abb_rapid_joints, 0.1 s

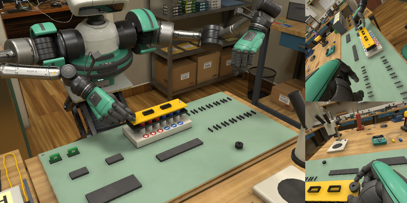R joints 124 69 -115 138 46 -38 121, 476 -67 987, 14 74 -66, 98 -19 0, 20, tips 15 22 124, 15 71 125, 7 43 74, -10 40 66, -22 39 59. L joints 85 55 -38 75 103 -107 -54, 529 333 1064, 0 1 -100, -20 98 1, 11, tips 15 -29 124, 16 -65 126, 6 -43 74, -10 -40 66, -22 -39 60. Torso joints 196. Base. Camera 1207 -392 1475, -76 43 -49, 50 87 -3
T_ROB_R: MoveAbsJ [123.9,69.4,-115.1,137.5,46.1,-38.1,120.6], vmax, fine, tool0;
T_ROB_R: g_MoveTo 20.2;
T_ROB_R: Set_thumb [14.7,22.0,124.5];
T_ROB_R: Set_index [15.0,71.2,125.3];
T_ROB_R: Set_middle [6.6,43.3,74.1];
T_ROB_R: Set_ring [-9.7,40.0,66.1];
T_ROB_R: Set_little [-21.5,39.4,59.4];
T_ROB_L: MoveAbsJ [84.9,55.1,-37.6,74.6,103.3,-106.6,-54.3], vmax, fine, tool0;
T_ROB_L: g_MoveTo 10.7;
T_ROB_L: Set_thumb [14.7,-28.7,124.4];
T_ROB_L: Set_index [15.6,-65.4,125.5];
T_ROB_L: Set_middle [6.2,-43.2,74.1];
T_ROB_L: Set_ring [-9.9,-40.4,65.6];
T_ROB_L: Set_little [-21.6,-38.5,59.9];
Set_torso [196.2];
Set_base [0.0,0.0,0.0];

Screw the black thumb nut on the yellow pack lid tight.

T_ROB_R: MoveAbsJ [123.7,69.3,-115.0,137.4,45.8,-37.9,120.8], vmax, fine, tool0;
T_ROB_R: g_MoveTo 20.1;
T_ROB_R: Set_thumb [14.9,21.6,124.5];
T_ROB_R: Set_index [15.2,70.7,125.3];
T_ROB_R: Set_middle [6.5,43.5,74.3];
T_ROB_R: Set_ring [-9.7,40.0,66.2];
T_ROB_R: Set_little [-21.4,39.4,59.5];
T_ROB_L: MoveAbsJ [85.0,55.1,-37.6,74.6,103.3,-106.6,-54.3], vmax, fine, tool0;
T_ROB_L: g_MoveTo 10.9;
T_ROB_L: Set_thumb [14.8,-28.8,124.4];
T_ROB_L: Set_index [15.4,-64.5,125.5];
T_ROB_L: Set_middle [6.1,-43.2,74.3];
T_ROB_L: Set_ring [-10.0,-40.5,65.5];
T_ROB_L: Set_little [-21.1,-38.9,59.5];
Set_base [0.1,0.0,0.0];
